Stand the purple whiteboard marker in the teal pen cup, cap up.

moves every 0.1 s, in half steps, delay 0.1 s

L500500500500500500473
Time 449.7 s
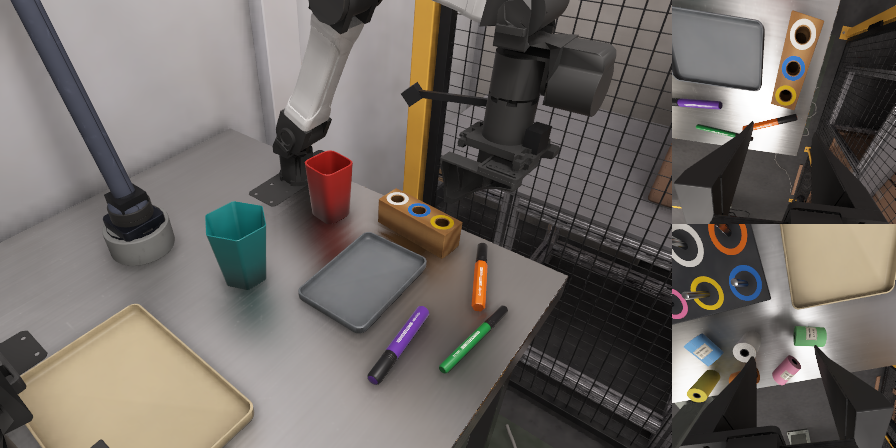C539 R446601286500600502565499576075 L540599399499600500564501577075

L498502496503506500500
L492506488508516499500
L480508471514532496500
L463510450519550492500
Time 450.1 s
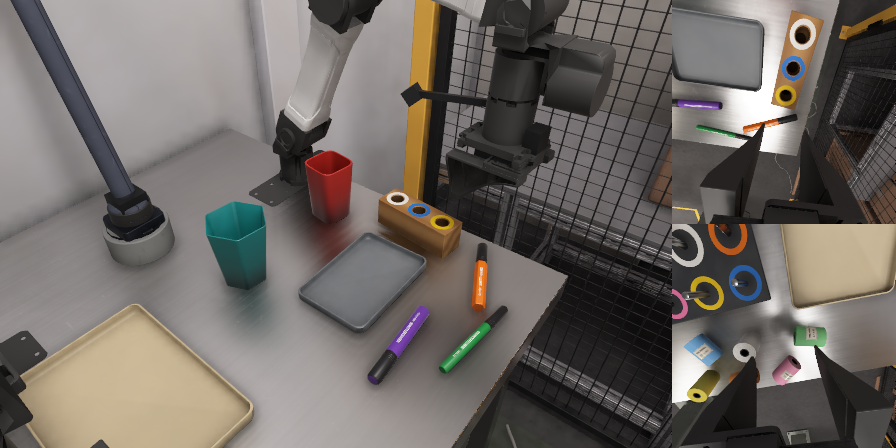C539 R446601286500600502564499576075 L539599397499600501567500574048

L450514426523566490500
L442518409526576487500
L438522401527582483500
L437526397528586481500
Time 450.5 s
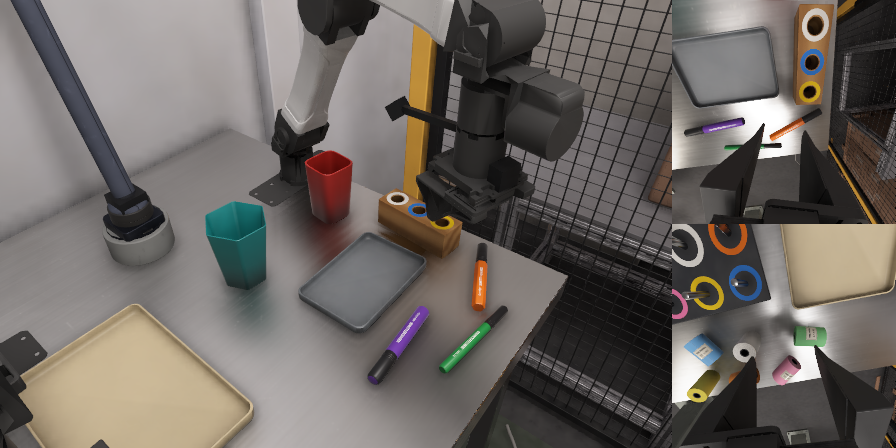C539 R446601286500600502564499576075 L531601386505600508585491552048

L437528397529586480500
L439528394528586479500
L443532395527586476500
L447534398527586476500
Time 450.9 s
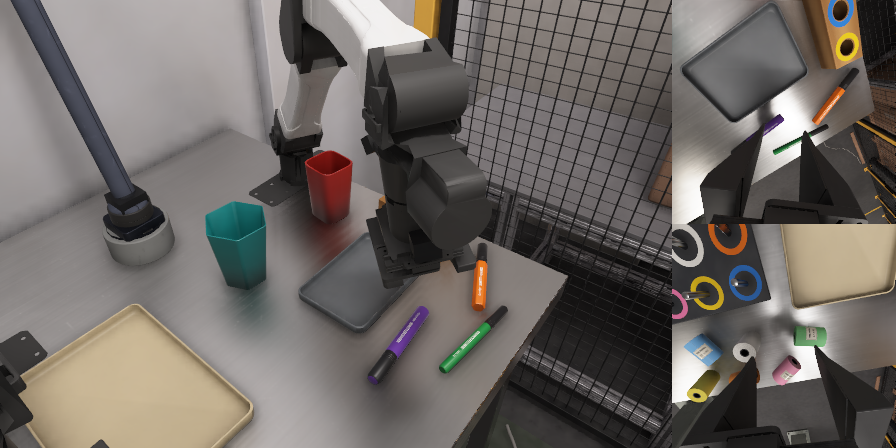C539 R446601286500600502564499576075 L517605367521597512597479506048

L453534405527584473500
L461534414526580475500
L472532426523572475500
L485530436519562477500
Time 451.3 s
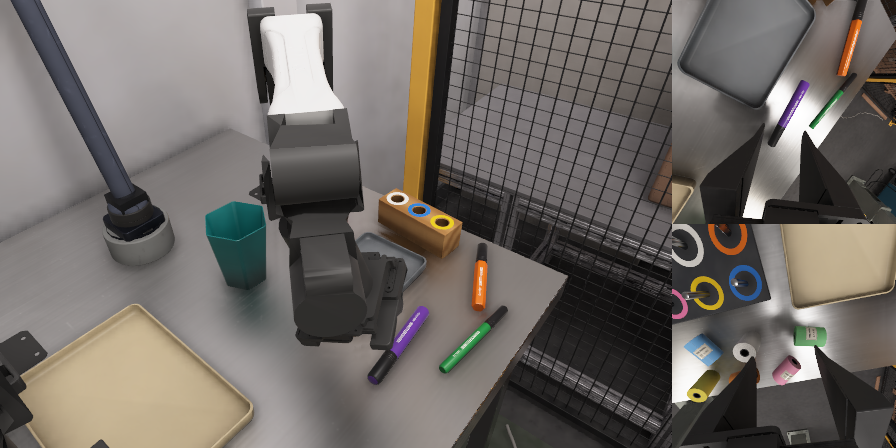C539 R446601286500600502564499576075 L507611353535593510590470467048

L495526449514550480500
L503524464511538483500
L506520477509526486500
L509518486508516491500
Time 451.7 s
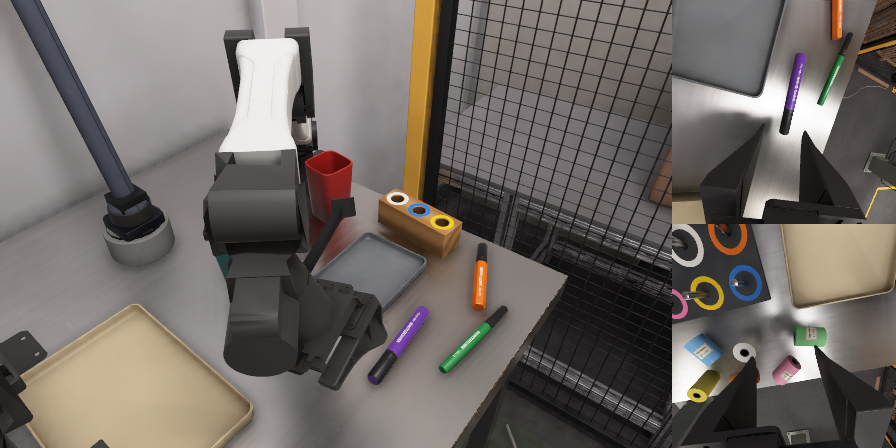C539 R446601286500600502565499576075 L505613347543590506579466449048

hold
hold
L506524499507504495486
L514542499504498495500
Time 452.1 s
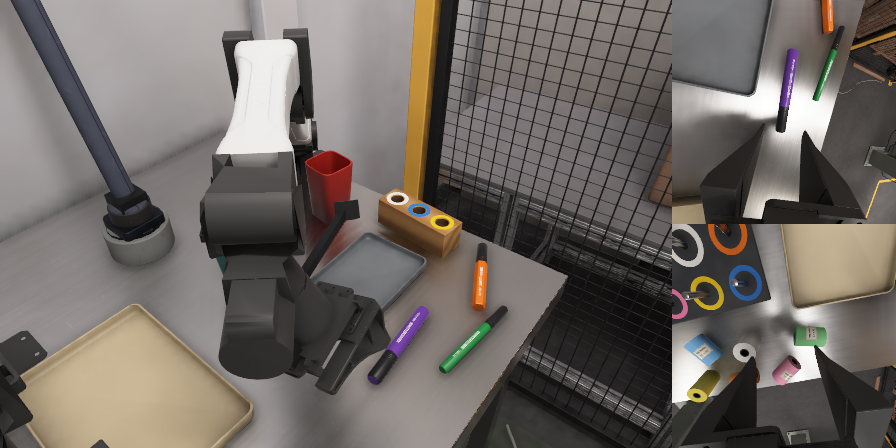C539 R446601286500600502564499576075 L506613346545589506577465446039

L522562495499492494500
L529578493
L530584491
L530576491501496496500
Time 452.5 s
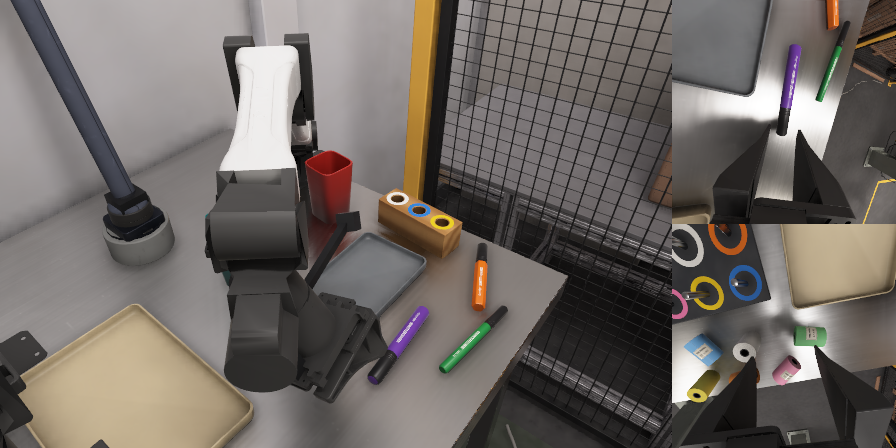C539 R446601286500600502564499576075 L508619346545589506578464448034

L525562492
L518548491503502497500
L513540493
L511534496
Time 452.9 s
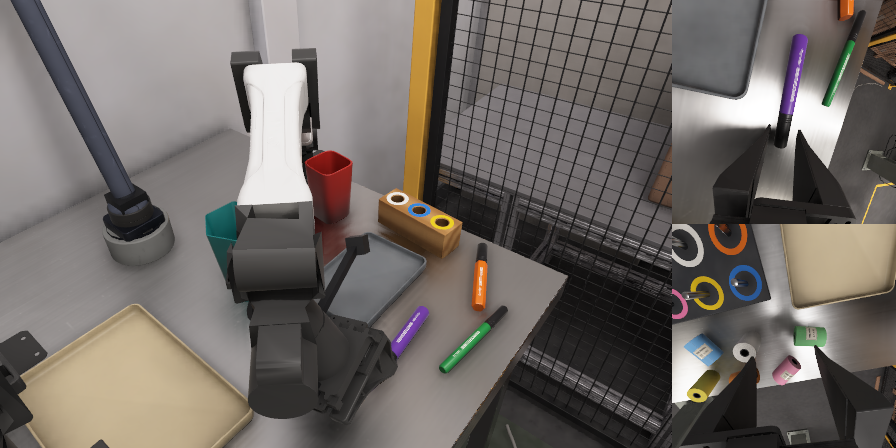C539 R446601286500600502564499576075 L510624344545589506578464449034

L511534499505502497500
L511534499505502497466
hold
hold
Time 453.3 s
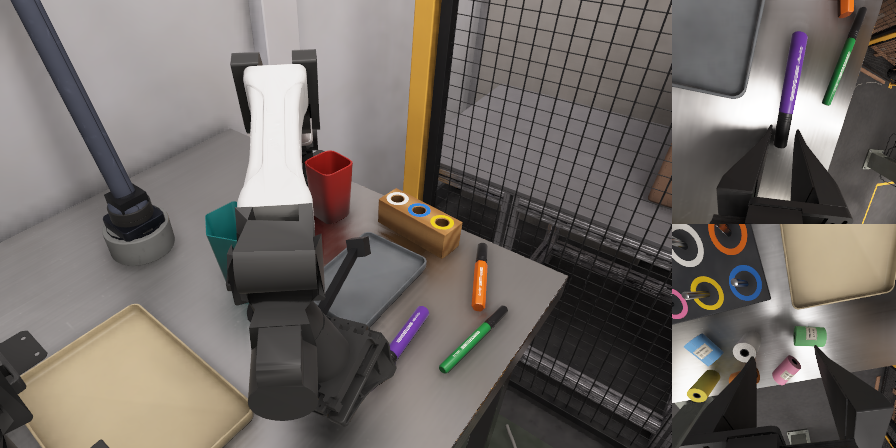C539 R446601286500600502564499576075 L510625344546589506577463449017

L509530502
L509526502
L507506503
L509480505
L508454506507500498500
L509434505
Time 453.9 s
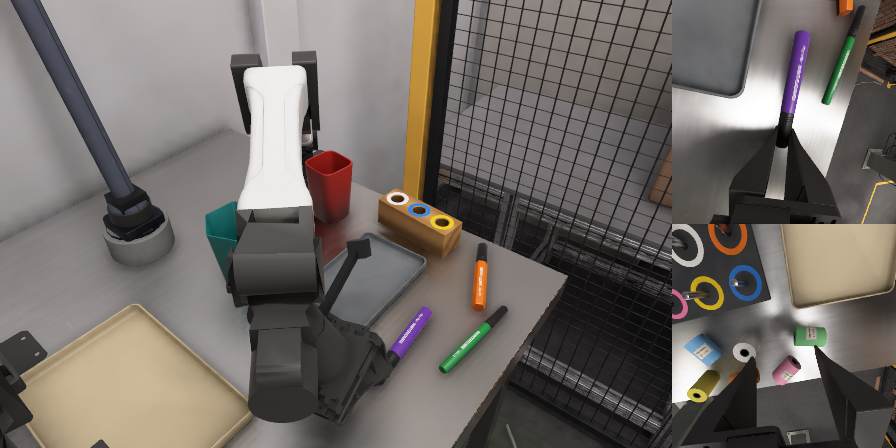C539 R446601286500600502565499576075 L510624344546589506577463448016

L508442506507500498500
hold
hold
hold
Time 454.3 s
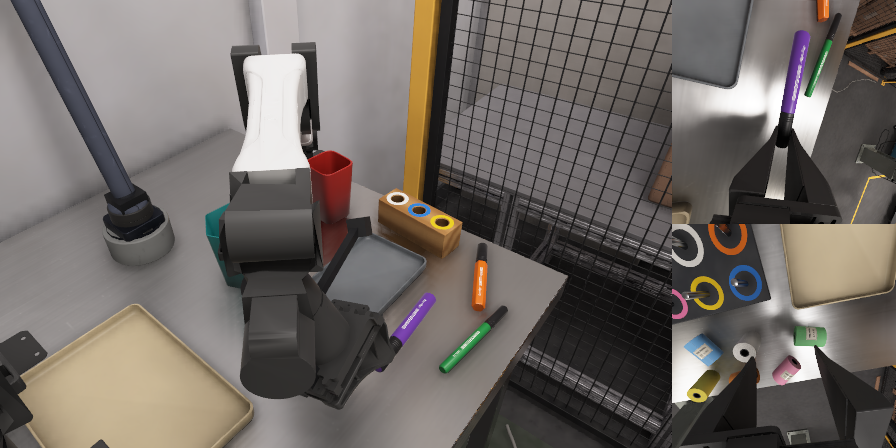C539 R446601286500600502564499576075 L510614343546589504577462449016

hold
hold
hold
L502496501495498496500
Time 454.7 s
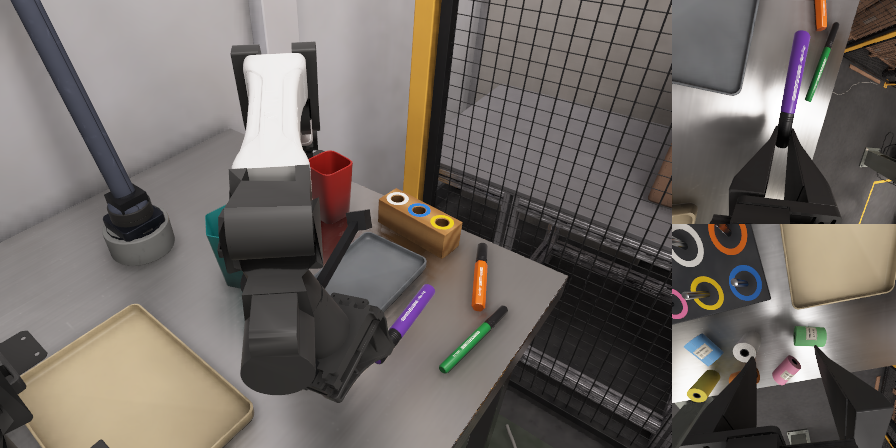C539 R446601286500600502564499576075 L510614344546589506577463448016

L494480501482498493500
L478462511462496493500
L460434524439494489500
L440394529414492492500
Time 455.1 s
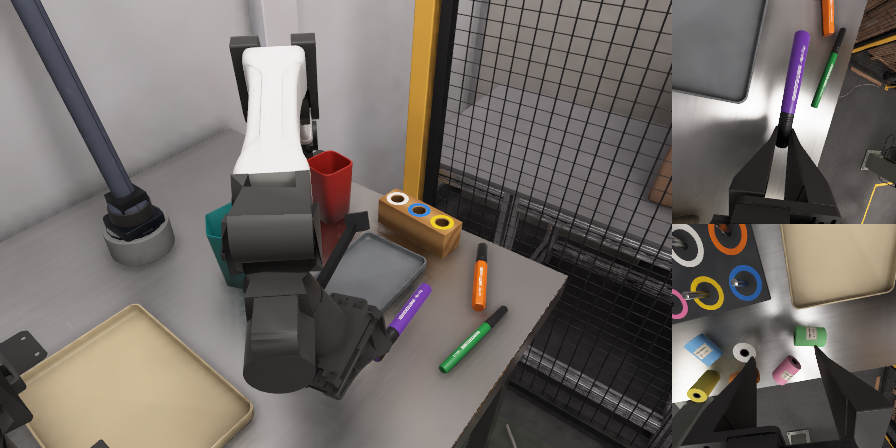C539 R446601286500600502565499576075 L509616348546589506578463449016

L423368528394492494500
L414362530387490503500
L409364539387488512500
L405370547393486521500
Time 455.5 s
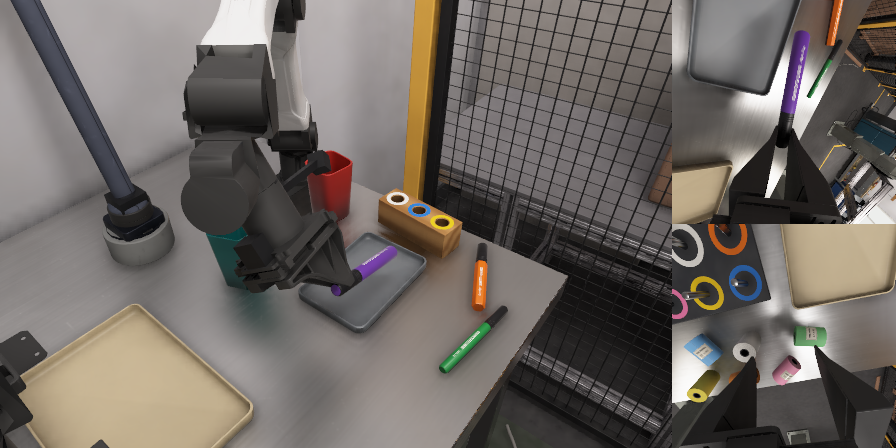C539 R446601286500600502564499576075 L496597360545582465579445472016

L403372553399486529500
L401374559404486538500
L402380564409488545500
L405394570416488553500
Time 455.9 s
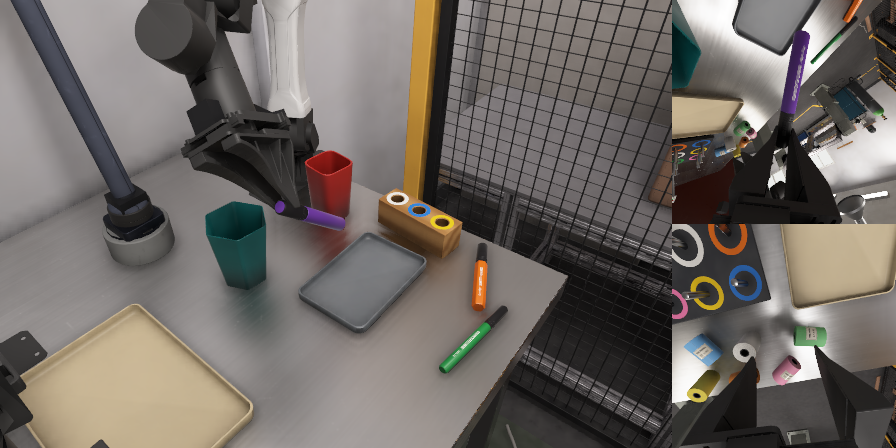C539 R446601286500600502564499576075 L482580368535567435586450495016

L408412572422490558500
L420434567431492560500
L432454558439492559500
L448472542449492554500
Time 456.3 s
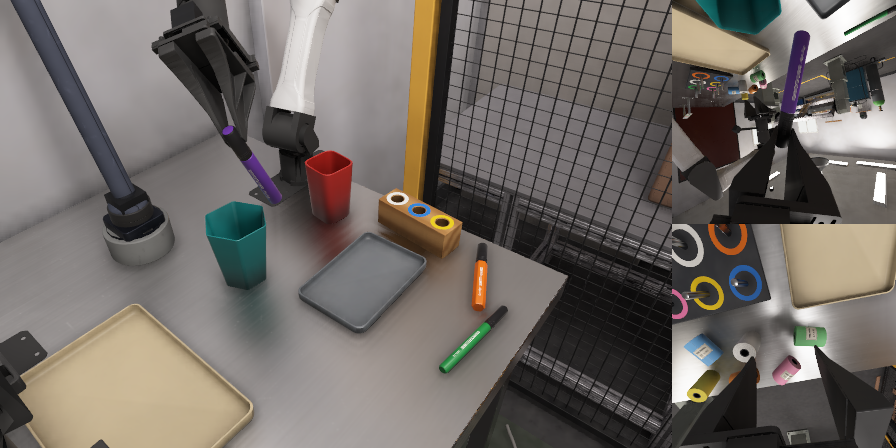C539 R446601286500600502564499576075 L467566382516544412598479507016

L460482530458492548500
L472488516467492540500
L482490506474494533500
L490490500
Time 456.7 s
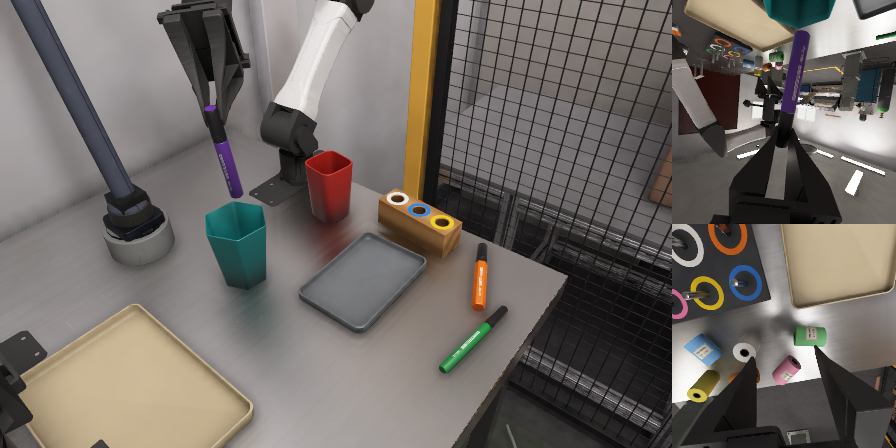C539 R446601286500600502564499576075 L462565387509533406600500509016

hold
hold
hold
hold
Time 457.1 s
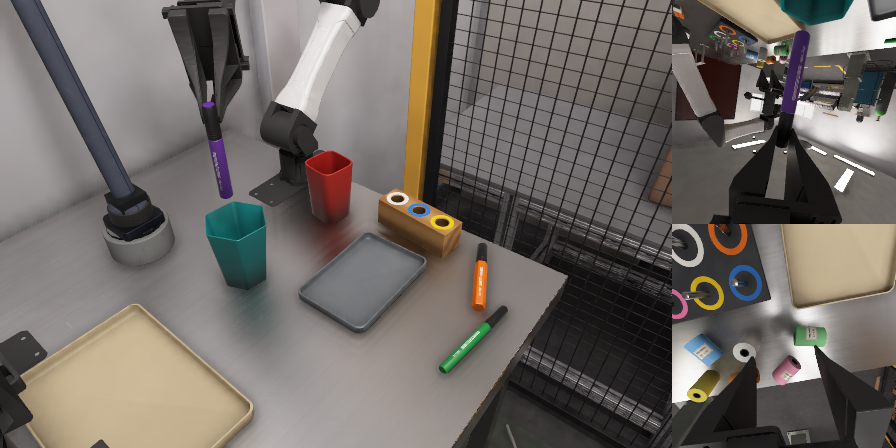C539 R446601286500600502564499576075 L461564387508529405599505510016

hold
hold
L503524500494496501500
L504552501
L506588502495496496500
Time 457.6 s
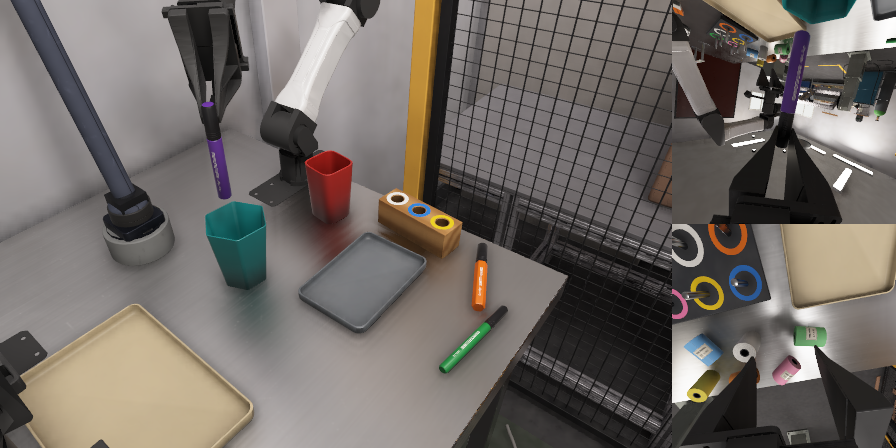C539 R446601286500600502564499576075 L461566387509528405599506511016

L506608499497496495500
L504616495494496495500
L501612493
L498594490490498500500
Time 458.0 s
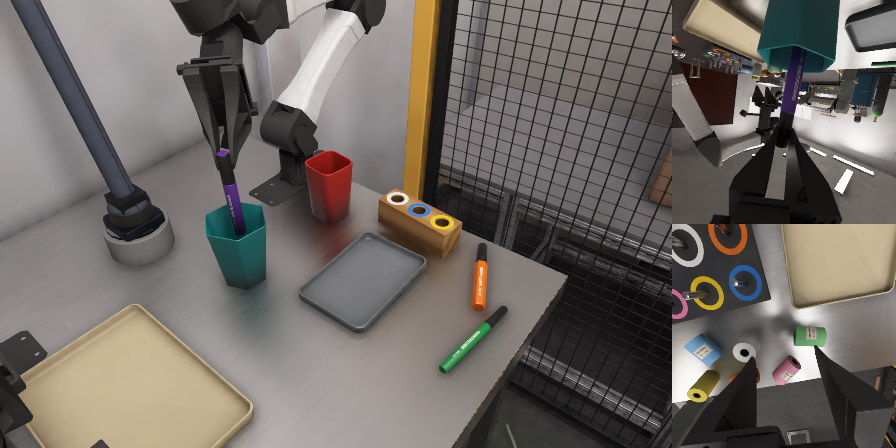C539 R446601286500600502564499576075 L462587388511532406599500512016

L497572487
L496544486489498504500
L496526486489498504500
L497514487
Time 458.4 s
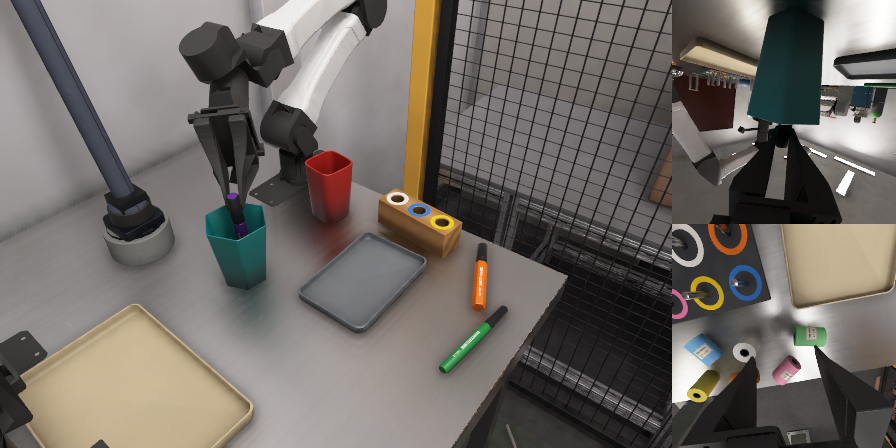C539 R446601286500600502564499576075 L462599388512531406599499512016

L498508490
L501504493494500501500
L501504496
hold
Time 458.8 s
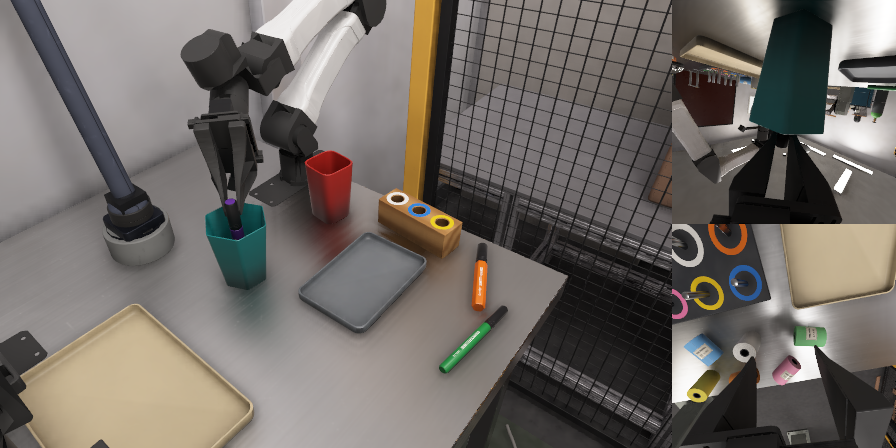C539 R446601286500600502565499576075 L462599387511529405599501512016

hold
L501504498498500499520
L501506498
hold
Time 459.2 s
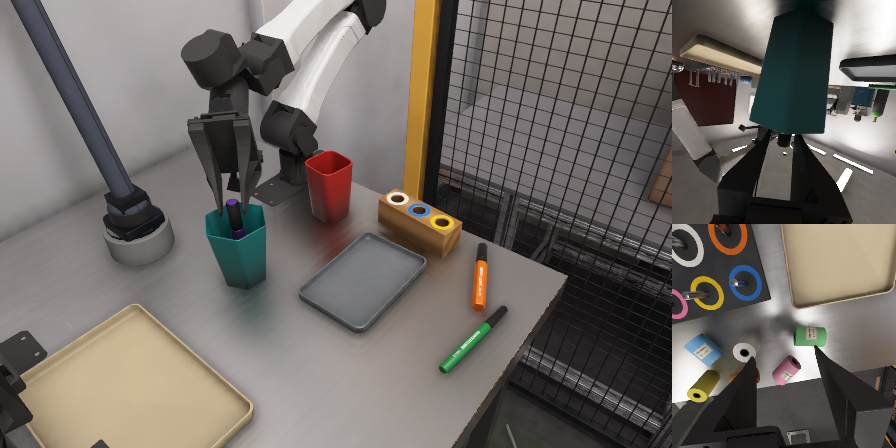C539 R446601286500600502565499576075 L462599387511528405599501512036

hold
L502488504500498500500
L503456515499498502500
L503426531499496502539
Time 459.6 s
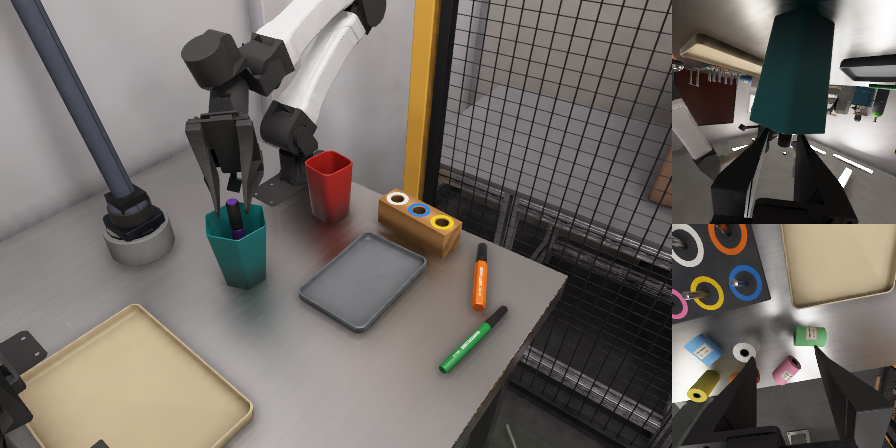C539 R446601286500600502565499576075 L462599387511528405599501511036

L501398550497496503500
L502400561
L513434567
L525476559
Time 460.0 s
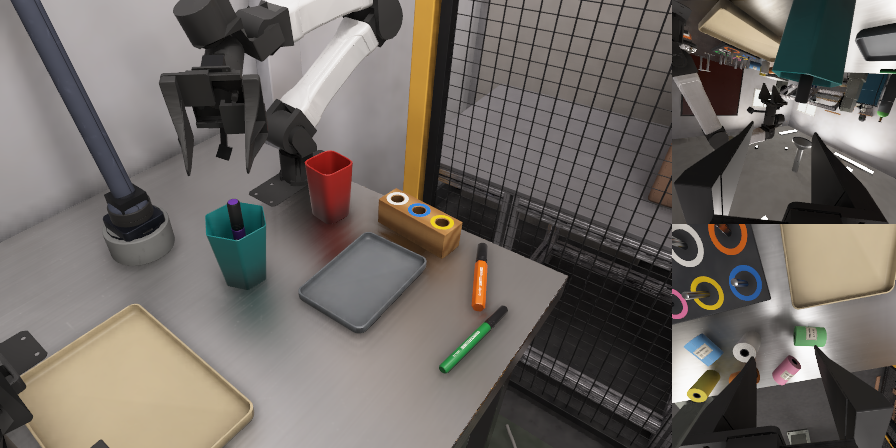C539 R446601286500600502564499576075 L458581393505524403599507507075

hold
L531508525
hold
L517498508501492498500
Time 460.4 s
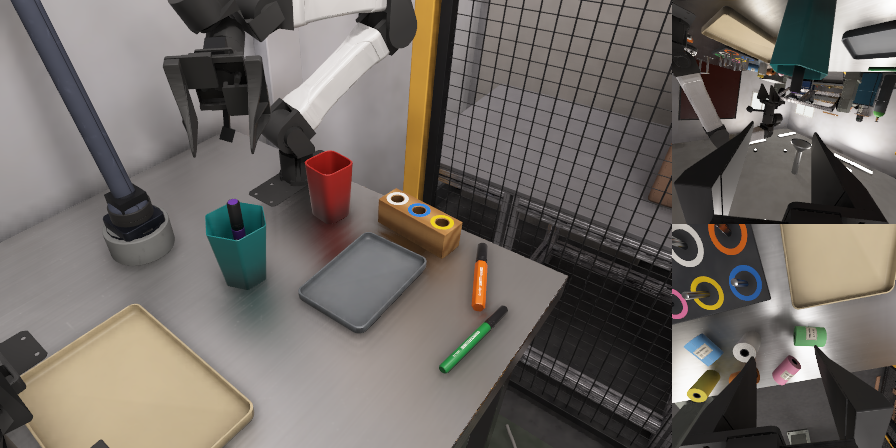C539 R446601286500600502565499576075 L461583398510528404599503511075

hold
hold
hold
hold
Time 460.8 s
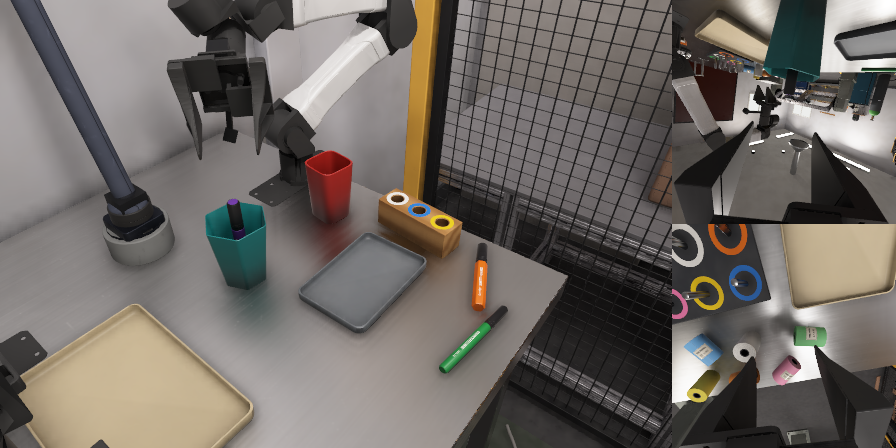C539 R446601286500600502565499576075 L461583399511528405599502512075

hold
hold
hold
hold
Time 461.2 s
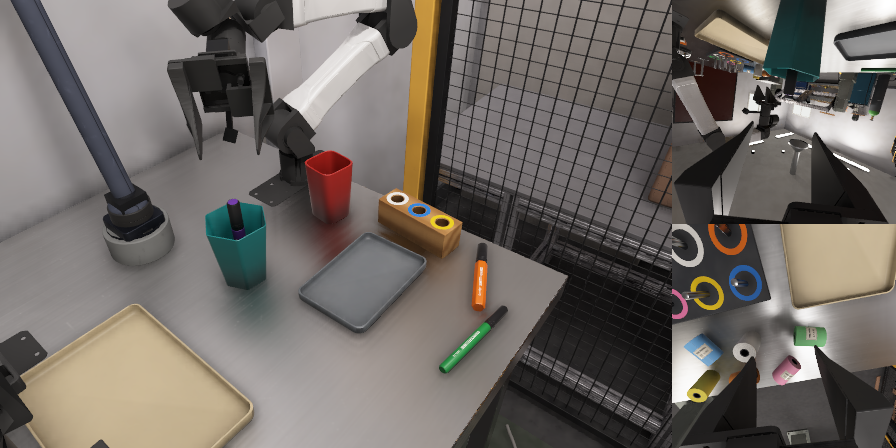C539 R446601286500600502565499576075 L461583399511528405599502512075

hold
hold
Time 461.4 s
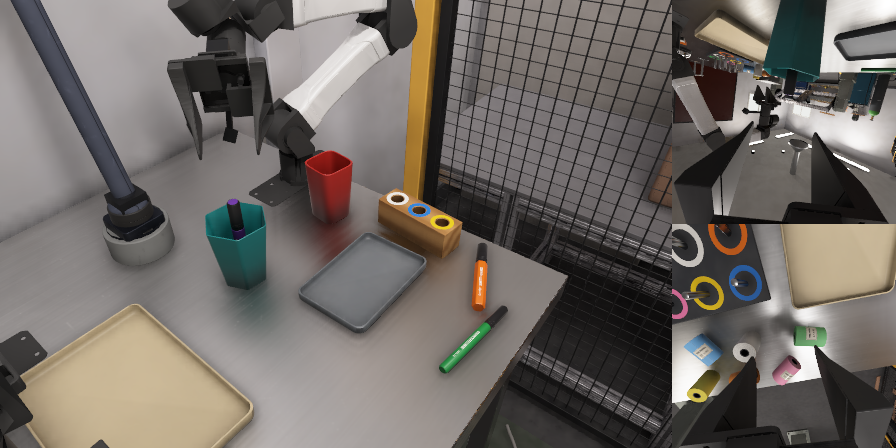C539 R446601286500600502565499576075 L461583399511528405599502512075

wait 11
L504488501
done
